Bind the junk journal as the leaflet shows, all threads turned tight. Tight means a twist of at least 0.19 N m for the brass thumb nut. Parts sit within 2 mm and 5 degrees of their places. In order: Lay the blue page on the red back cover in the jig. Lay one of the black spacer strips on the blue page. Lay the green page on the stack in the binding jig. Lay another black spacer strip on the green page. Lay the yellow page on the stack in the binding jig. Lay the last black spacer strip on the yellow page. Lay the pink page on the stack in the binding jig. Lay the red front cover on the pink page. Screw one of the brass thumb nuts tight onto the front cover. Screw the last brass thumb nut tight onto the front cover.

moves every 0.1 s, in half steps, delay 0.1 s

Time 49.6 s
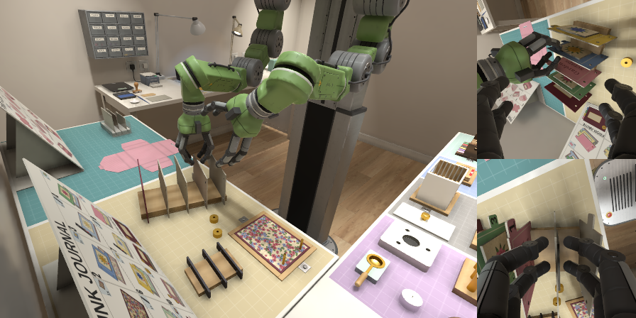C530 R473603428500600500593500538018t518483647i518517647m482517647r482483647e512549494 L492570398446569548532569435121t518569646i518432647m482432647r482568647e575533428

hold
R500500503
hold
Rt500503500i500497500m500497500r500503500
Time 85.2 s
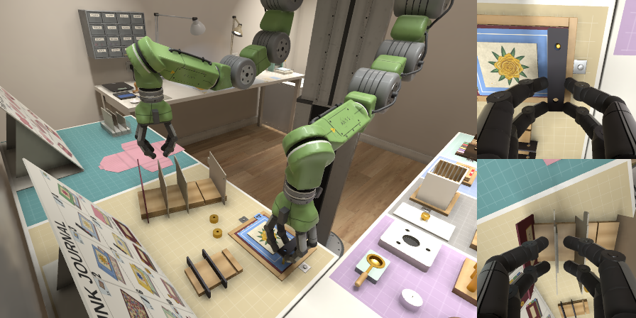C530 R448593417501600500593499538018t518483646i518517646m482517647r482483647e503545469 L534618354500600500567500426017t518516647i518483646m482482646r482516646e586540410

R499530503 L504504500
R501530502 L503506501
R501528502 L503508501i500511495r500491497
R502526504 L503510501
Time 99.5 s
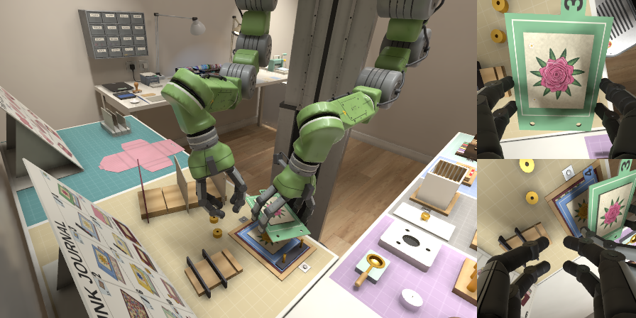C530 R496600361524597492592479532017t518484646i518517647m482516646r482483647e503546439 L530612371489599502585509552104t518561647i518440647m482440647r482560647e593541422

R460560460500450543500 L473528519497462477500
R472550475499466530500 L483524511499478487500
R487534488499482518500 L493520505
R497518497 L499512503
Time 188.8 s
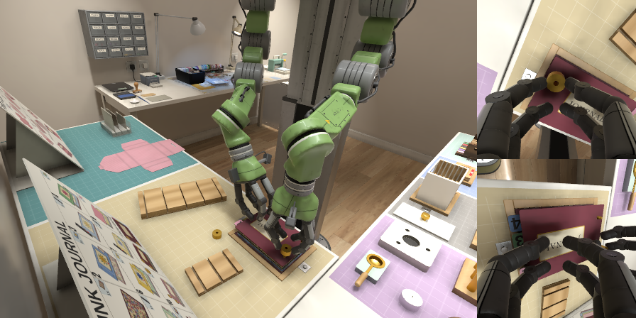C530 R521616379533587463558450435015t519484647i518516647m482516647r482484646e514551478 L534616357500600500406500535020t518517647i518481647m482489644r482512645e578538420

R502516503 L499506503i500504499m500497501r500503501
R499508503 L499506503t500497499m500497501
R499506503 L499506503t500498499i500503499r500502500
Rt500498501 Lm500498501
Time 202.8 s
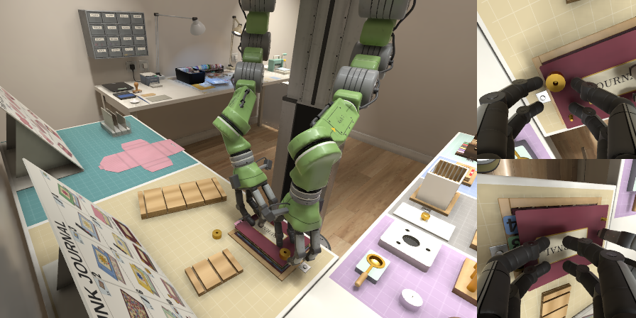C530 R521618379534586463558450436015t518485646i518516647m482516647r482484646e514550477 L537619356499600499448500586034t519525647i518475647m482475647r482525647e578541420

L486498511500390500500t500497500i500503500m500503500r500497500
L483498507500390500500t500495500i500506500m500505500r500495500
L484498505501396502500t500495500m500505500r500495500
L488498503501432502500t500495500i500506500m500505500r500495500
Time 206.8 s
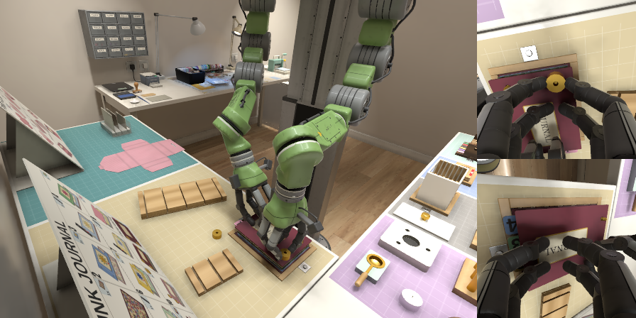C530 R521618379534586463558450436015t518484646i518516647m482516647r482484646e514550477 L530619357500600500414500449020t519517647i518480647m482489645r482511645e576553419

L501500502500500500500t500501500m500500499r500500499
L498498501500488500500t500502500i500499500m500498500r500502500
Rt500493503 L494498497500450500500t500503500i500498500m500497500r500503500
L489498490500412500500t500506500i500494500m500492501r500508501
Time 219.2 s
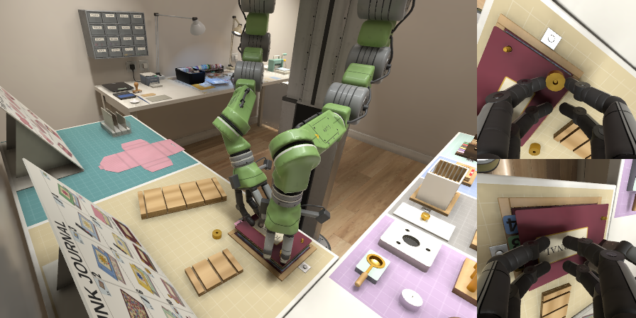C530 R521618378534586463558450436015t519485646i518516647m482516647r482484646e514550477 L528620355500600500455500411020t518516646i518480647m482488645r482511644e574552417

L513498513500610500500
L509498507500570500500m500501500r500499500
Rt499493502 Lt500496498i500509497m500498500r500502500
L500500500500504500500
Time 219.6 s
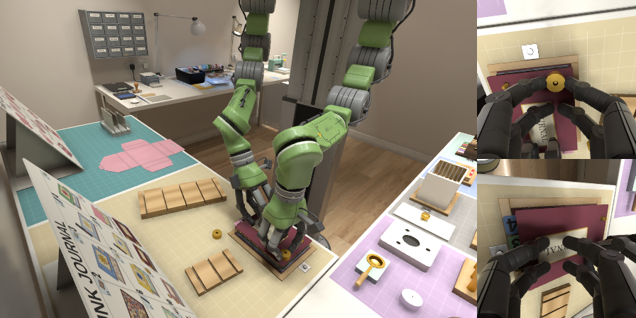C530 R521618379534586463558450436015t518484646i518516647m482516647r482484646e513549477 L530620357500600500416500445020t519517646i518481647m482490644r482509644e576554419

Lt499496499m500498501r500502501
Lt499494498i500512496m500502500r500498500
Rt500492503 Li500511496m500504499r500497499
L501498502500504500500t500498499i500504499m500501499r500499499
L501498502500506500500t500501500i500499500m500498500r500502500
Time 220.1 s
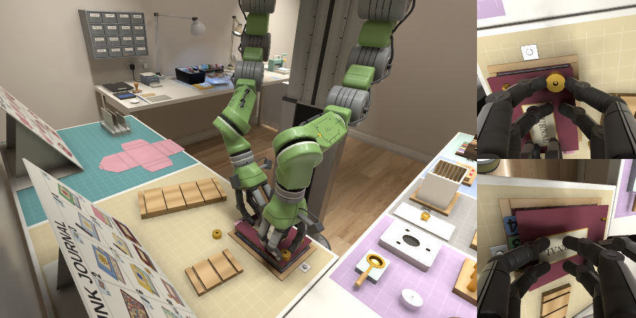C530 R521618379534586463558450436015t518485646i518516647m482516647r482484646e513549477 L530620357500600500416500446020t519517646i518481647m482491644r482509644e576554419

L501500502500502500500t500501500i500498500m500496501r500504501
L498500501500490500500t500502500i500498500m500496501r500504501
L495498496500450500500t500503500i500498500m500496500r500504500
Rt500493502 L491498489500410500500t500506500i500495500m500492501r500508501
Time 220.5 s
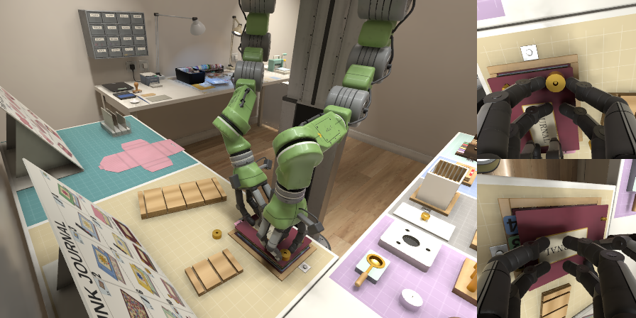C530 R521618379534586463558450436015t518485646i518516647m482516647r482484646e513549477 L530620357500600500419500441025t519519647i518478647m482487644r482513644e575553418

L490498487500392500500i500497500m500491502r500509502
L494496485500388500500m500492502r500508502
Rt501492502 L498496485500388500500m500494501r500506501
L501496483498388501500t500501500i500500499
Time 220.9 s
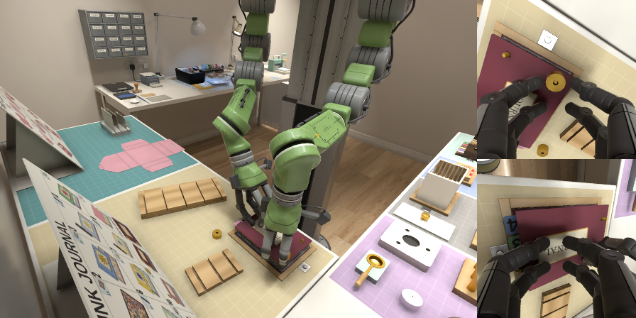C530 R521618379534586463558450436015t518485646i518516647m482516647r482484646e513549477 L528619353500600500486500401033t519524647i518475647m482478646r482522646e573550415

L504496484498388501500
L509498488500388500500
L512498488500390500500
Rt500493503 L515498491500388500500
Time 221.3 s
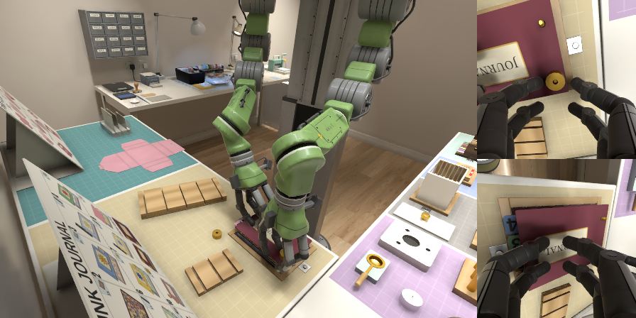C530 R521618378534586463558450436015t519484646i518516647m482516647r482484646e513549477 L529619350500600500563500423034t519525647i518475646m482475646r482524646e573547413

L518496494501388502500
L518496499501388502500r500501500
L517498501500388500500
Rt499493502 L519498505500388500500e509496507
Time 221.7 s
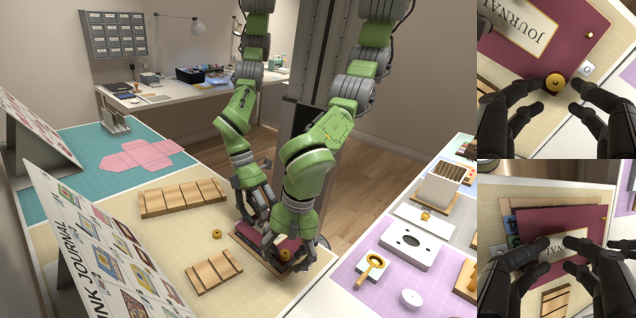C530 R521618379534586463558450436015t519485646i518516647m482516647r482484646e513549477 L533619348499600500600501495034t519525647i518475646m482475646r482525646e575544413

Re500508500 L517498509500388500500e510496508
L513496511500396500500e508494509
L508498509500434500500
hold
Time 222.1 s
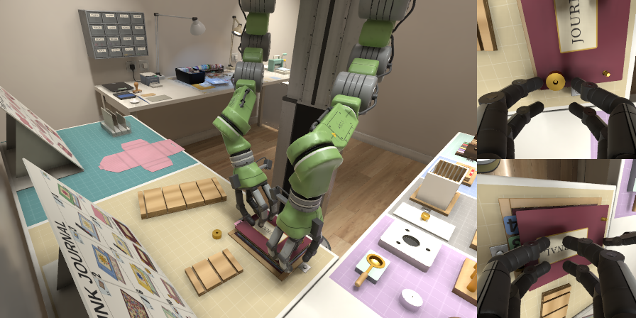C530 R521618379534586463558450436015t518485646i518516647m482516647r482484646e513550477 L536618350500600500575501566034t519525647i518475646m482475646r482525646e577543415

hold
Rt500492503
hold
L500498500500500500500
L497498499
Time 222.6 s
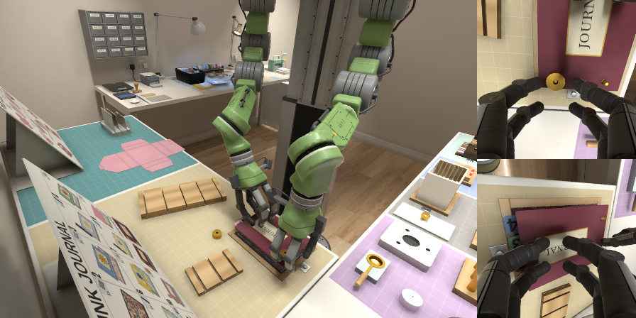C530 R521618379534586463558450436015t518485647i518516647m482516647r482484646e513550477 L536618350500600500572500569034t519525647i518475646m482475646r482525646e577543415

Rt500493502
hold
Lt500497500i500502500m500502500r500498500
Lt500495500i500504500m500504500r500496500
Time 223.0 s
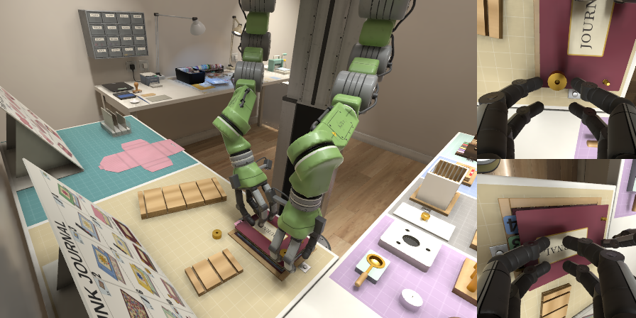C530 R521618379534586463558450436015t518485646i518516647m482516647r482484646e513550477 L536618350500600500572500569033t519524647i518475646m482476646r482525646e576543415

Rt501492502 Lt500495500i500504500
Lt500495500i500504500m500504500r500496500
Lt500495500i500504500m500504500r500496500
Lt500495500i500504500m500504500r500496500
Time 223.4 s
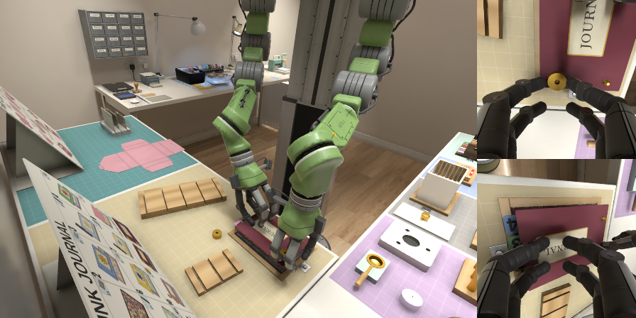C530 R521618378534586463558450436015t519484646i518516647m482516647r482484646e513550477 L536618350500600500572500569022t519518647i518480646m482481646r482520646e576543415

Lt500500499i500504500m500504500r500496500
Rt500493502 Lt500501499i500504500m500504500r500496500
Li500499500m500504500r500496500
Li500499500m500504500r500496500
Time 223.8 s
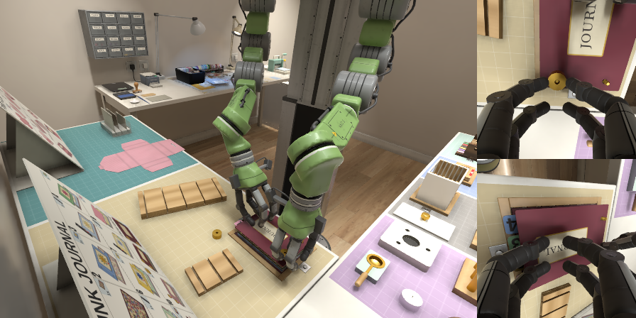C530 R521618378534586463558450436015t519485646i518516647m482516647r482484646e513550477 L536618350500600500572501569020t519519646i518482647m482485646r482515646e576543415

L501500502t500501500m500504500r500496500
Rt499493503 Lm500504500r500496500
Lm500504500r500496500
Lm500504500r500496500
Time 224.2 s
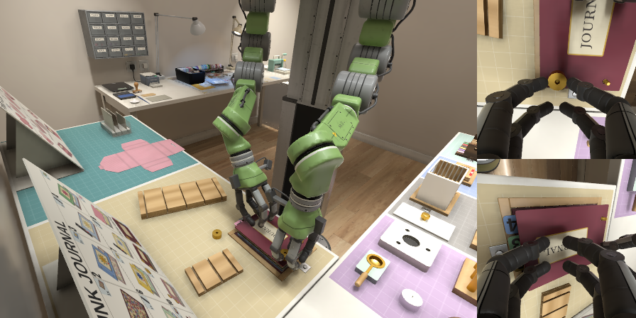C530 R521618379534586463558450436015t518485646i518516647m482516647r482484646e514550477 L536618350500600500572500569022t519520646i518481647m482490646r482511646e576543415

Lm500504500r500496500
Lm500504500r500496500
Lm500504500r500496500
Lt500490497i500516494m500514493r500486493
Rt500493502 Lt500478491i500531485m500528482r500472482
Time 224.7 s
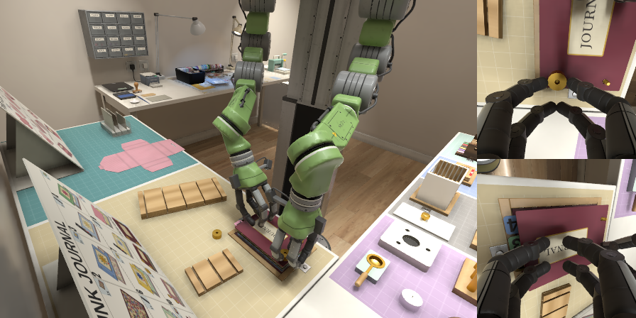C530 R521618379534586463558450436015t518485646i518516647m482516647r482484646e513550477 L536618350500600500572500569022t519520646i518482647m482494647r482507647e576543415

Lt500479491i500531484m500529481r500471481
Lt500485493i500524487m500527483r500473483
Lt500484493i500526487m500528483r500472483
Lt500484492i500527486m500529482r500471482
Lt500483492i500528485m500530481r500470481
Lt500482491i500529484m500531480r500469480
L501502502500506500500t500481490i500530483m500532479r500468479
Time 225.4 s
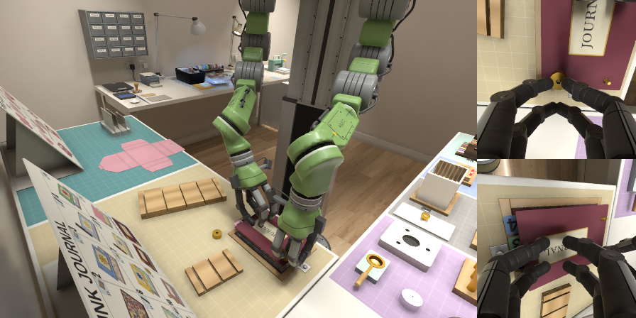C530 R521618379534586463558450436015t518485646i518516647m482516647r482484646e513550477 L536618349499600499572501569009t519513645i518488645m482496645r482505645e576543415

Rt501493503 L497502499500534500500t499480490i500531482m500532478r500467478
L494502497500562500500t499479489i500532481m500533477r500467477
L490502499499578498500i500533480m500534476r500466476
Rt500492502 L490502499499576498500t499478488i500534479m500535475r500465475
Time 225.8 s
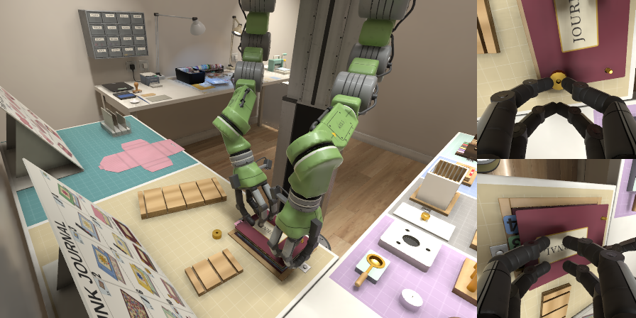C530 R521618379534586463558450436015t519485647i518516647m482516647r482484646e513550477 L534618348499600499593501537009t519513645i518488645m482496645r482505645e575544414

L496502500500550500500t499477487i500535478m500536473r500464474
Lt499476487i500535477r500463473
hold
L501502502499502498500
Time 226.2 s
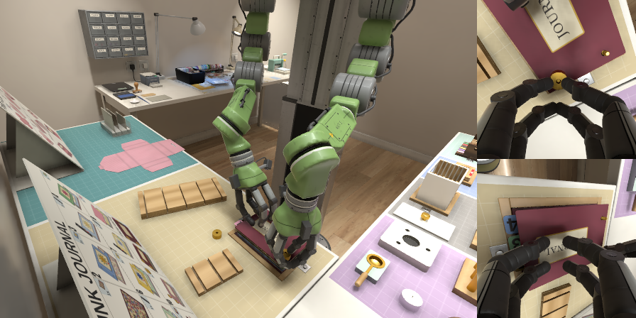C530 R521618379534586463558450436015t519485646i518516647m482516647r482484646e514550477 L533618348499600500599501517009t519513645i518488645m482496645r482505645e575544413

hold
hold
L496502500500546500500
L489502502500582500500
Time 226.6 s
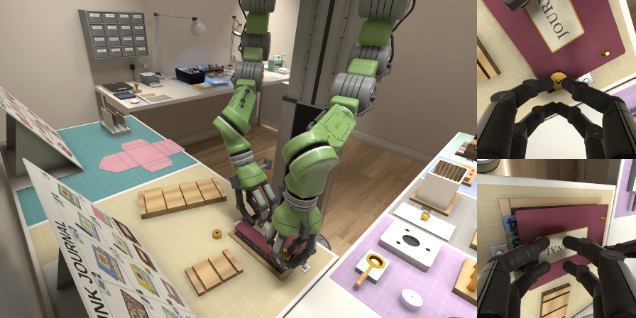C530 R521618379534586463558450436015t519485646i518516647m482516647r482484646e513550477 L533618348499600500600501504009t519513645i518488645m482496645r482505645e574545413

L492502502499562498500
Rt499492502 L498502501499526498500
hold
L503502501
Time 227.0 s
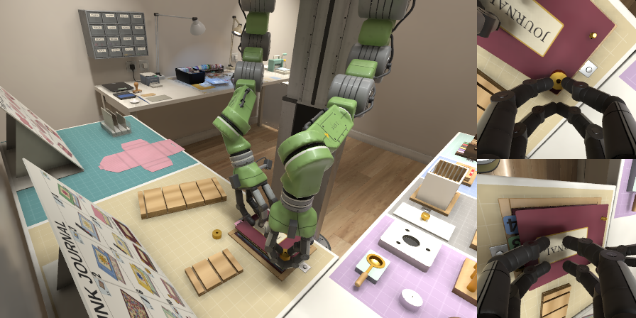C530 R521618379534586463558450436015t518485646i518516647m482516647r482484646e514550477 L531618349499600500597501477009t520513645i518488645m482496645r482505645e574545413

L503502501500508500500
L497502502499546498500
L491502505499578498500
L494502506499560498500
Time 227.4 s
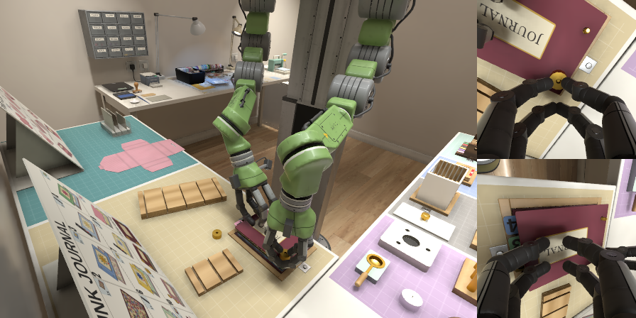C530 R521618379534586463558450436015t518485646i518516647m482516647r482484646e514550477 L530618349500600500587500450009t519513645i518488645m482496645r482505645e573546413

Rt500492503 L499502503500526500500
hold
hold
Rt500493503 L498502504497546499500
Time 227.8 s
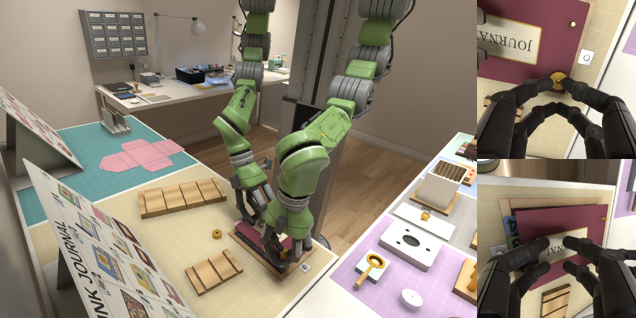C530 R521618379534586463558450436015t518484646i518516647m482516647r482484646e513550477 L530618349499600500581501441009t519513645i518488645m482496645r482505645e573546413

L493502509497584499500
L497502506497564499500
hold
Rt501492502 L502502499500506500500
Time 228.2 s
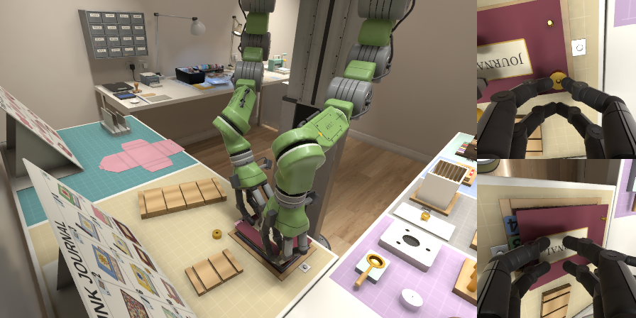C530 R521618379534586463558450436015t518485647i518516647m482516647r482484646e513550477 L529618351499600500552500415009t520513645i518488645m482496645r482505645e573547414

hold
Rt500492502
hold
hold
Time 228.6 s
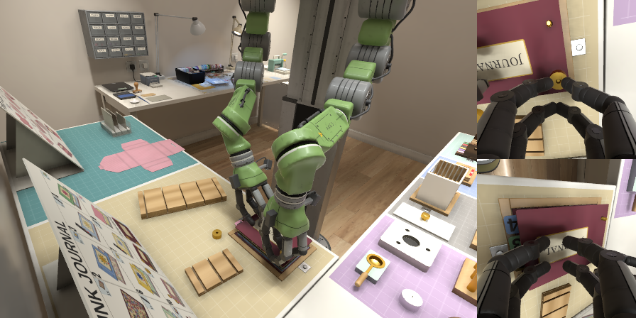C530 R521618379534586463558450436015t519485646i518516647m482516647r482484646e513550477 L529618351499600500552501414009t519513645i518488645m482496645r482505645e573547414

L499502505497546499500
L497502511497584499500
L500502507498566501500
L501502502
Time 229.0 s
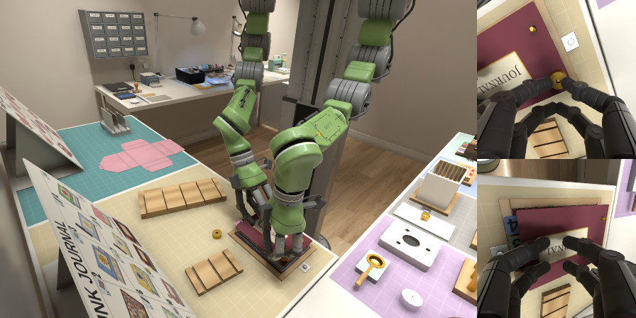C530 R521618379534586463558450436015t519485646i518516647m482516647r482484646e514550477 L528618353499600500516500401009t520513645i518488645m482496645r482505645e573549415

hold
Rt500491502
L502502499499508498500
L502502503499530498500
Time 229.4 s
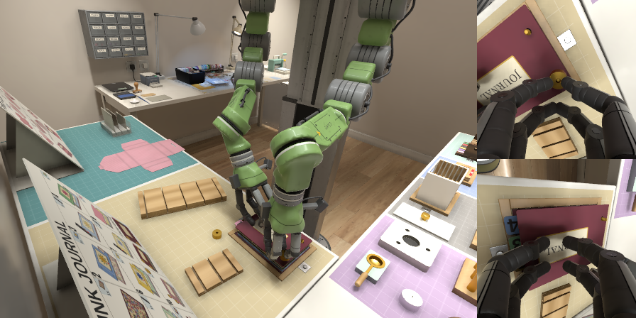C530 R521618379534586463558450436015t519484646i518516647m482516647r482484646e513550477 L528618353500600500513500401009t520513645i518488645m482496645r482505645e573549415

L503502505498552501500
Rt499492503 L505502504498540501500
L505504501499518498500
hold
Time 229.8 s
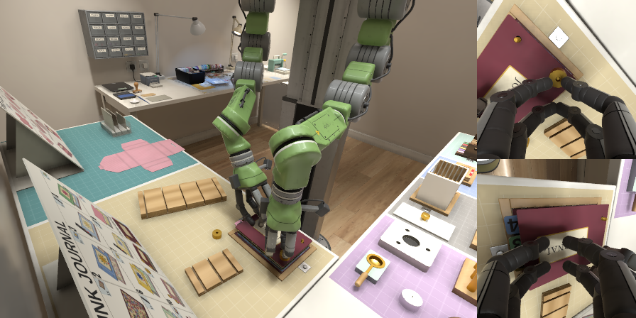C530 R521618379534586463558450436015t518484646i518516647m482516647r482484646e513550477 L528618354500600500490500401009t520513645i518487645m482496645r482505645e573549416

hold
L506504499500506500500t499480489i500533480m500533477r500467477
L506504499500508500500t499492495i500517491m500514490r500486490
L506504499500504500500t499507501i500496500m500489500r500511500
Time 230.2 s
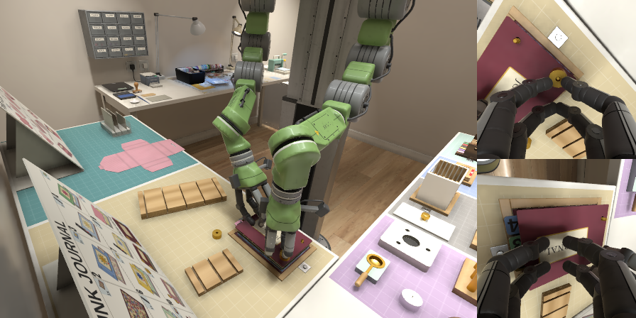C530 R521618379534586463558450436015t518484646i518516647m482516647r482484646e513550477 L528618354500600500487500401009t520513644i518487645m482495645r482505645e573549416

L505502497498490501500t499512502i500488501m500480501r500520501
L506502490498452501500t499514503i500485502
L504502484500412500500t499509502i500486502r500512502
L504498484500394500500t499502501i500495501
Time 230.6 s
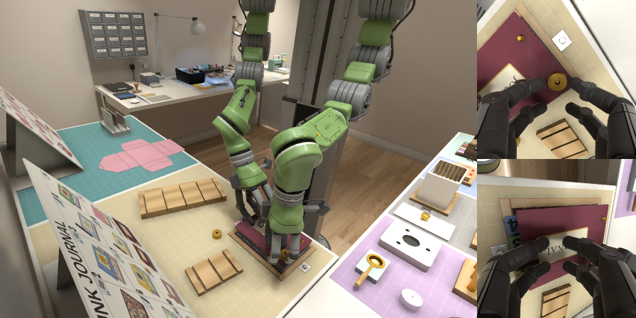C530 R521618379534587463558450436016t518484646i518516647m482516647r482484646e513550477 L529619352500600500521500402036t519526647i518474646m482477646r482523646e573548415

Rt500493502 L505498485500392500500t500499500i500501500
L510498489500390500500i500502500
Rt500494502 L513498490500388500500
L517498493500388500500e505494497
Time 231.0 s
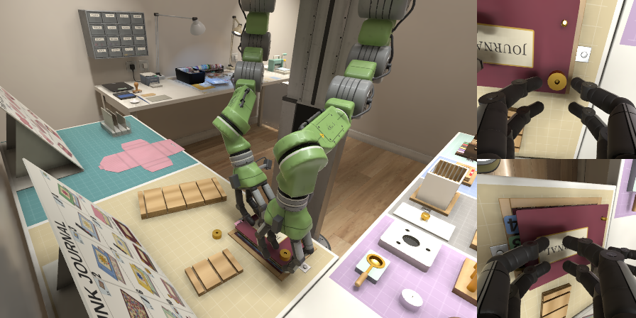C530 R521618379534587463558450436016t518484646i518516647m482516647r482484646e513550477 L530618349500600500586500449035t519525647i518474647m482475646r482525647e573545413

L519498496498390501500e507500500
L519500500501390502500
L516500504501390502500
L516500507500390500500
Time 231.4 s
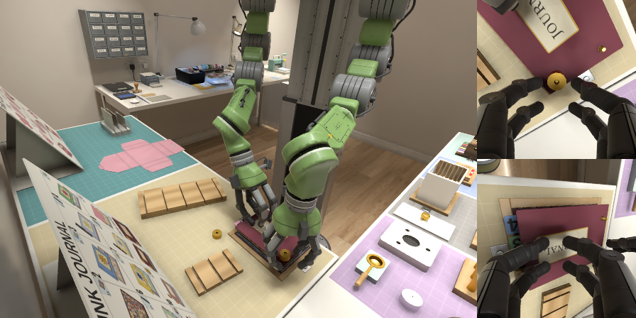C530 R521618379534587463558450436016t518484646i518516647m482516647r482484646e513550477 L534618348499600500596501528034t519525647i518475647m482475646r482525647e575544413

L515500510500398500500
Rt500494503 L509498507500436500500
L502498503500476500500
hold
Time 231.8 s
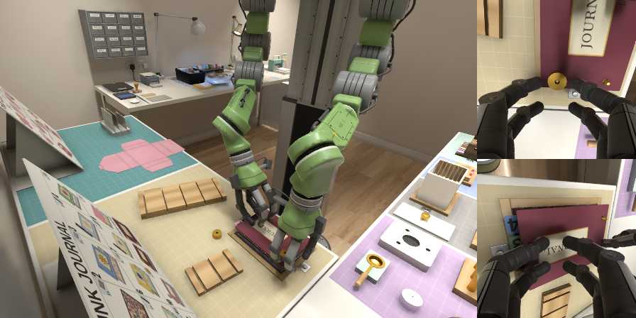C530 R521618379534587463558450436015t518484647i518516647m482516647r482484646e513550477 L536618350499600500571501570034t519525647i518475647m482475646r482525647e576543415

Rt500494502
hold
Rt500494502
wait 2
L502500503
hold
Lt500494500i500505500m500504500r500495500
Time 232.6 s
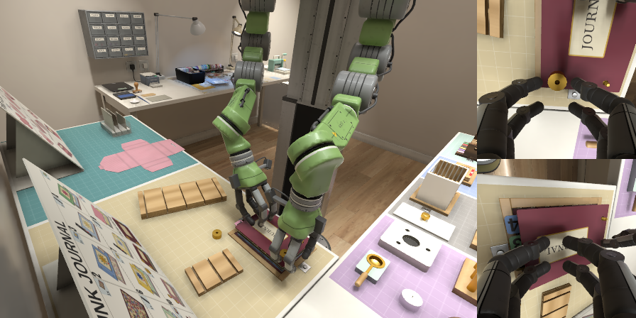C530 R521618379534587463558450436015t519485647i518516647m482516647r482484646e513550477 L536619350500600500571501570034t519525647i518475647m482475646r482525647e576543415

hold
Rt500494501 Lt500494500i500505500m500504500r500495500
Lt500494500i500505500m500504500r500495500
Lt500494500i500505500m500504500r500495500
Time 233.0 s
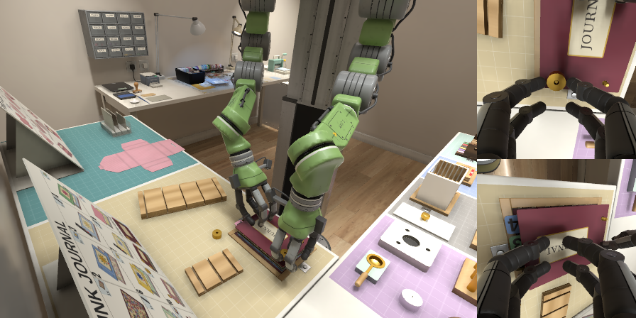C530 R521618379534587463558450436015t519485646i518516647m482516647r482484646e513550477 L536619350500600500571501570023t519518647i518480647m482479646r482520647e576543415

Rt500494502 L499498503t500499500i500505500m500504501r500495500
Li500500499m500504500r500494499
Li500500499m500505500r500494500
Lm500506500r500495500
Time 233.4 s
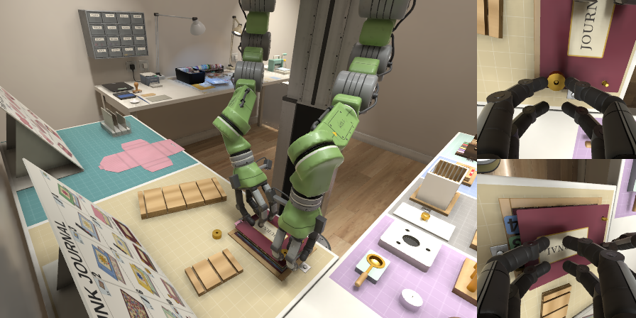C530 R521618379534587463558450436015t519484646i518516647m482516647r482484646e513550477 L536618350500600500571501570021t519518647i518481647m482484647r482513646e576543415

Lm500505500r500495500
Rt500494503 Lm500505500r500495500
Lm500506500r500495500
Lm500505500r500496500
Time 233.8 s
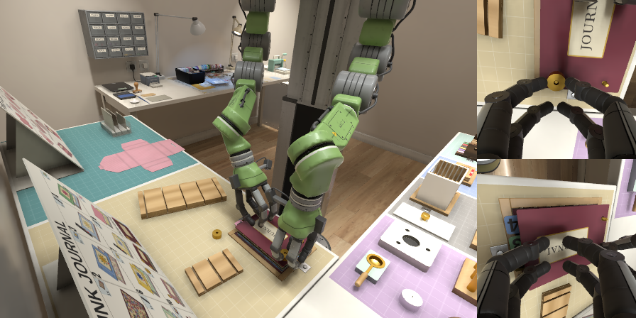C530 R521618379534587463558450436015t519485646i518516647m482516647r482484646e513550477 L536618350500600500571501570021t519518647i518481647m482490647r482507647e576543415

Lt500497499i500502500m500502499r500498499
Lt500492497i500509497m500508496r500492496
Lt500492497r500491496
hold
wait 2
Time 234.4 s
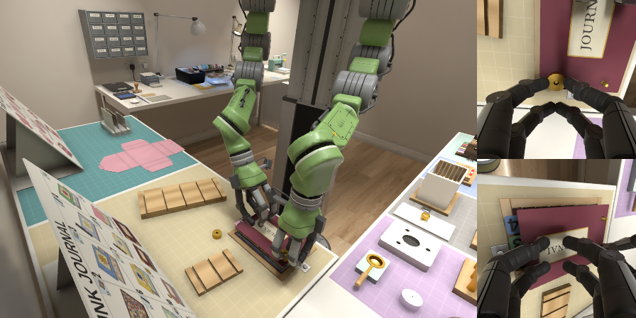C530 R521618379534587463558450436015t519485646i518516647m482516647r482484646e513550477 L536618350499600500571501570014t519514646i518484645m482493646r482505646e576543415

Lt500495499i500506499m500509496r500492496
Lt500496499i500507498m500510495r500490495
Rt499494502 Lt500496499i500508498m500511495r500489495
L497504499500528500500t500495498i500509496m500512494r500488494
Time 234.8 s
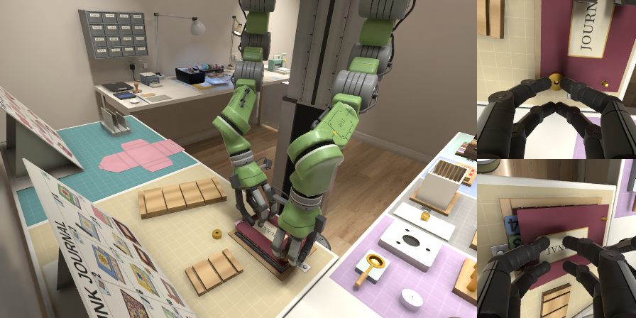C530 R521618379534587463558450436015t518485646i518516647m482516647r482484646e513550477 L536618350499600500571501570009t519511645i518486645m482493646r482505646e576543415

L492504495499570498500t500494498i500510496m500513494r500487494
L492504495499570498500t499493497i500512495m500515493r500486493
L496504498500536500500t499492497i500513495m500516492r500484492
Lt498491496i500514494m500517491r500483491
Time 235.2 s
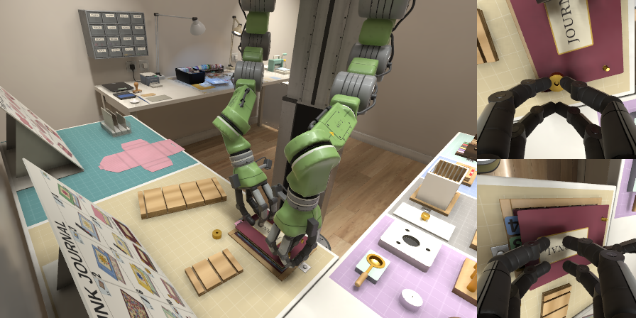C530 R521618379534586463558450436015t518485646i518516647m482516647r482484646e513550477 L534618349500600500592500538009t520511645i518486645m482493646r482504646e575544414

Rt500493502 Lt498490495i500516493m500518490r500482490
L503504498497502499500i500517493m500519490r500481490
L503504498497504499500t499492496i500514494m500515492r500485491
Rt501493502 L502504496499506498500t499501499i500503498m500501497r500500497
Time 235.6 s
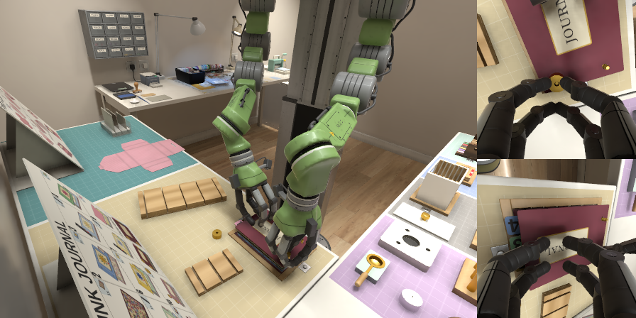C530 R521618379534586463558450436015t518485646i518516647m482516647r482484646e513550477 L534618349499600500593501537009t520511645i518486645m482494646r482504646e575544414

Lt499511502i500492501m500486501r500516501
L503504498500498500500t499513502i500489501m500482501r500520501
L505502501498478501500t499515503i500488502m500484502r500517502
Rt500493502 L508500505498452501500t499508501i500494501
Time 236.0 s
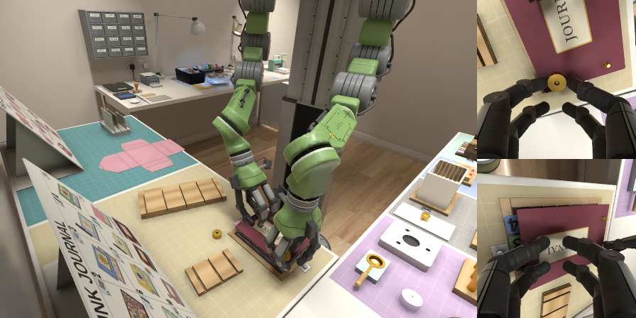C530 R521618379534587463558450436015t519485646i518516647m482516647r482484646e513550477 L535619349500600500591500541031t519524647i518477646m482478646r482521646e575544414

L510496508500434500500t499502500
L510498508500430500500t500499500
L506498506500448500500t500498500
L503500505500476500500
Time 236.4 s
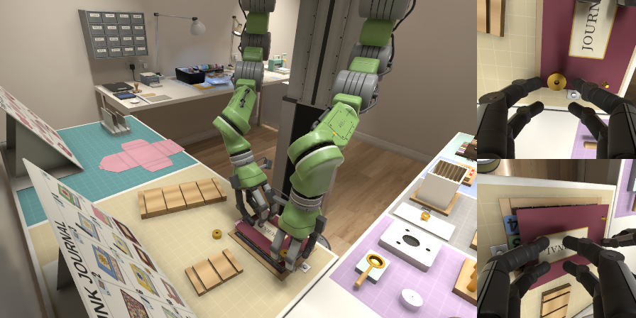C530 R521618379534587463558450436015t519484646i518516647m482516647r482484646e513550477 L537619350500600500564500577035t519526647i518475646m482475647r482524647e577543415

Rt499494502
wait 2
Rt500494503
hold
L500498500
Lt500499500m500501500r500499500
